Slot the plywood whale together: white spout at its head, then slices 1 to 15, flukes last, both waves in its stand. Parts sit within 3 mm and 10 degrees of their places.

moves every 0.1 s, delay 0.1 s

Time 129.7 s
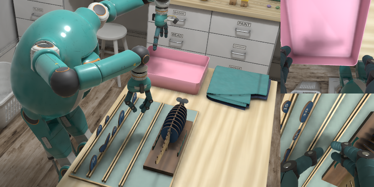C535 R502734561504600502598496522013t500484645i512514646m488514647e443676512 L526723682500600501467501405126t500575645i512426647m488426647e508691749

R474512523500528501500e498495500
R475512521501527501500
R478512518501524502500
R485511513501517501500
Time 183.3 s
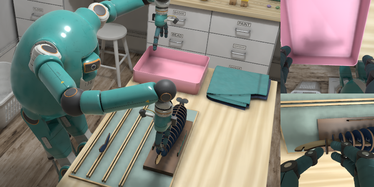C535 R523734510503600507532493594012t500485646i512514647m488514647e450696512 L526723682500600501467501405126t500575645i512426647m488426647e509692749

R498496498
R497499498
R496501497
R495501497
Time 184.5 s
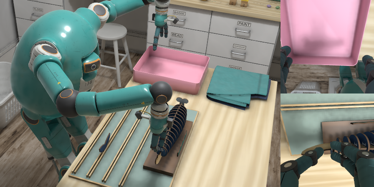C535 R520735508503600507532492594012t500485646i512514647m488513646e446696510 L526723682500600501467501405126t500575645i512426647m488426647e509692749

R500508500
R500508499m500502500
R500508500m500502501
R499508500m500502501
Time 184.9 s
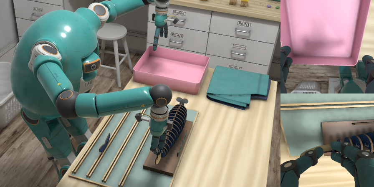C535 R520738507503600507532492594012t500485646i512514647m488514646e446697510 L526723682500600501467501405126t500575645i512426647m488426647e509692749

R499507500
R500507500
R500507500
hold
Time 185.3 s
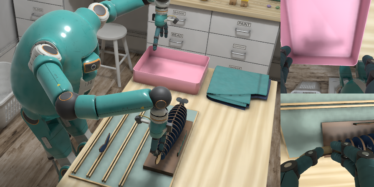C535 R520740508504600507532492594012t500485646i512514647m488514646e446698510 L526723682500600501467501405126t500575645i512426647m488426647e509692749

Rm500503502
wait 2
R496498501500503501500m500504503
R491493503500508502500
R482493509499517501500e481492492
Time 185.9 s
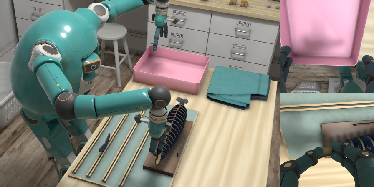C535 R519739508503600507535492593013t500485646i512514647m488516648e445698509 L526723682500600501467501405126t500575645i512426647m488426647e509692749

R472497515499526501500m500499499
R467502517499531502500m500497498
R466506517499532502500
R467507517499533502500
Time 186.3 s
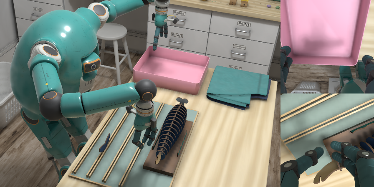C535 R507738514504600504568494573013t500485646i512514647m488515647e434696505 L526723682500600501467501405126t500575645i512426647m488426647e509692749

R467507517500533502500
R467507518500532502500
R467508517500532502500
R467509517501533502500
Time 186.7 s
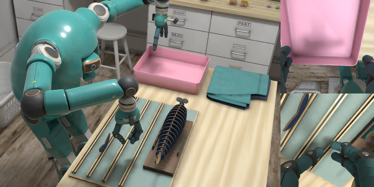C535 R492742522503600502595496532012t500485646i512514647m488514646e420692503 L526723682500600501467501405126t500575645i512426647m488426647e509692749

R467509517501533502500
R469508516500530501500
R472508514500528501500
R479506511501521501500
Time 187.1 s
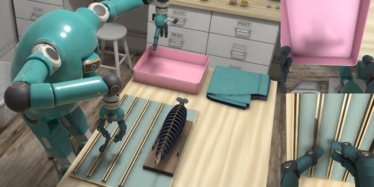C535 R478746529503600501599497485012t500485646i512514647m488514646e408686503 L526723682500600501467501405126t500575645i512426647m488426647e509692749

R487504507501514501500
R494502503501507501500
hold
hold
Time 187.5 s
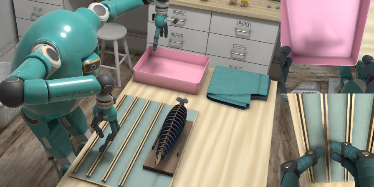C535 R473747532502600502594499467012t500485646i512514647m488514646e403683504 L526723682500600501467501405126t500575645i512426647m488426647e509692749

R499502500
R498505499499499500500
R498510499
R499515500
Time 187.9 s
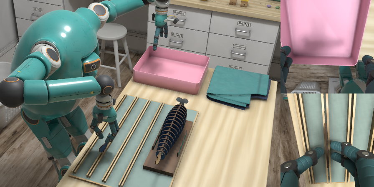C535 R473749532502600501595499468012t500485646i512514647m488514646e403683504 L526723682500600501467501405126t500575645i512426647m488426647e509692749

R500517500
R500516500t500505500i500496500m500496500
R499512500i500495500m500495500
R500507500t500505500i500495500
